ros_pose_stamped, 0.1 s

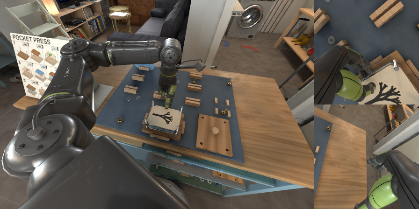R 457 -158 296, 0 0 -100, 100 0 0, 96, tips 15 -12 123, 21 106 124, 4 106 125, -13 107 122, -28 104 102. L 376 217 72, -58 -22 -79, -72 -30 62, 16, tips 15 -32 124, 24 -62 125, 7 -63 125, -10 -41 66, -22 -39 59. Base. Head 38 50. Camera 83 47 483, 50 39 -77, 61 -79 0
right_pose: {position: {x: 0.4571, y: -0.1583, z: 0.2959}, orientation: {x: -0.707, y: -0.707, z: 0.001, w: 0.000}}
right_gripper: {position: 0.0960}
right_thumb: {thumb_x: 0.0149, thumb_y: -0.0120, thumb_z: 0.1231}
right_index: {index_x: 0.0211, index_y: 0.1056, index_z: 0.1242}
right_middle: {middle_x: 0.0039, middle_y: 0.1063, middle_z: 0.1253}
right_ring: {ring_x: -0.0125, ring_y: 0.1067, ring_z: 0.1216}
right_little: {little_x: -0.0281, little_y: 0.1044, little_z: 0.1022}
left_pose: {position: {x: 0.3756, y: 0.2173, z: 0.0719}, orientation: {x: 0.786, y: -0.525, z: -0.188, w: 0.268}}
left_gripper: {position: 0.0160}
left_thumb: {thumb_x: 0.0151, thumb_y: -0.0315, thumb_z: 0.1240}
left_index: {index_x: 0.0236, index_y: -0.0625, index_z: 0.1253}
left_middle: {middle_x: 0.0066, middle_y: -0.0626, middle_z: 0.1252}
left_ring: {ring_x: -0.0098, ring_y: -0.0406, ring_z: 0.0658}
left_little: {little_x: -0.0215, little_y: -0.0389, little_z: 0.0594}
base: {forward: 0.0000, left: 0.0000, turn_left: 0.000}
head: {pan: 0.657, tilt: 0.878}

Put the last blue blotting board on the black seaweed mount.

right_pose: {position: {x: 0.4571, y: -0.1584, z: 0.2959}, orientation: {x: -0.707, y: -0.707, z: 0.001, w: 0.001}}
left_pose: {position: {x: 0.3763, y: 0.2173, z: 0.0824}, orientation: {x: 0.790, y: -0.528, z: -0.179, w: 0.254}}
left_gripper: {position: 0.0184}
left_thumb: {thumb_x: 0.0151, thumb_y: -0.0295, thumb_z: 0.1240}
left_index: {index_x: 0.0236, index_y: -0.0645, index_z: 0.1253}
left_middle: {middle_x: 0.0066, middle_y: -0.0646, middle_z: 0.1252}
left_ring: {ring_x: -0.0099, ring_y: -0.0407, ring_z: 0.0654}
left_little: {little_x: -0.0213, little_y: -0.0389, little_z: 0.0594}
base: {forward: 0.0001, left: -0.0001, turn_left: 0.000}
